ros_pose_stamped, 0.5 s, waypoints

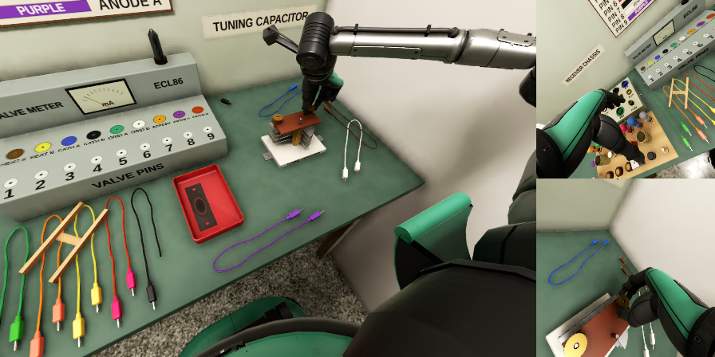R 507 -381 903, 2 2 -100, 45 -89 -1, 18, tips 14 30 124, 24 63 125, 6 64 125, -10 42 56, -22 41 51. L 320 378 1071, 0 0 -100, -100 0 0, 96, tips 15 12 123, 21 -106 124, 4 -106 125, -13 -107 122, -28 -104 102. Base. Head -28 47. Camera 133 -37 1262, 49 -32 -81, -46 -89 7
right_pose: {position: {x: 0.5068, y: -0.3808, z: 0.9035}, orientation: {x: -0.973, y: -0.230, z: -0.009, w: 0.006}}
right_gripper: {position: 0.0183}
right_thumb: {thumb_x: 0.0141, thumb_y: 0.0302, thumb_z: 0.1239}
right_index: {index_x: 0.0237, index_y: 0.0633, index_z: 0.1250}
right_middle: {middle_x: 0.0057, middle_y: 0.0636, middle_z: 0.1250}
right_ring: {ring_x: -0.0100, ring_y: 0.0419, ring_z: 0.0562}
right_little: {little_x: -0.0217, little_y: 0.0414, little_z: 0.0512}
left_pose: {position: {x: 0.3198, y: 0.3779, z: 1.0715}, orientation: {x: -0.708, y: 0.707, z: 0.000, w: 0.000}}
left_gripper: {position: 0.0960}
left_thumb: {thumb_x: 0.0151, thumb_y: 0.0120, thumb_z: 0.1231}
left_index: {index_x: 0.0211, index_y: -0.1057, index_z: 0.1242}
left_middle: {middle_x: 0.0040, middle_y: -0.1062, middle_z: 0.1253}
left_ring: {ring_x: -0.0125, ring_y: -0.1069, ring_z: 0.1215}
left_little: {little_x: -0.0281, little_y: -0.1044, little_z: 0.1022}
base: {forward: 0.0000, left: 0.0000, turn_left: 0.000}
head: {pan: -0.481, tilt: 0.820}

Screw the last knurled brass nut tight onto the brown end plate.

right_pose: {position: {x: 0.5074, y: -0.3811, z: 0.9031}, orientation: {x: -0.974, y: 0.227, z: -0.005, w: -0.001}}
right_gripper: {position: 0.0189}
right_thumb: {thumb_x: 0.0136, thumb_y: 0.0292, thumb_z: 0.1239}
right_index: {index_x: 0.0236, index_y: 0.0641, index_z: 0.1250}
right_middle: {middle_x: 0.0057, middle_y: 0.0645, middle_z: 0.1249}
right_ring: {ring_x: -0.0099, ring_y: 0.0413, ring_z: 0.0562}
right_little: {little_x: -0.0212, little_y: 0.0410, little_z: 0.0515}
left_pose: {position: {x: 0.3199, y: 0.3780, z: 1.0710}, orientation: {x: -0.708, y: 0.707, z: 0.000, w: 0.000}}
base: {forward: -0.0001, left: 0.0000, turn_left: 0.000}
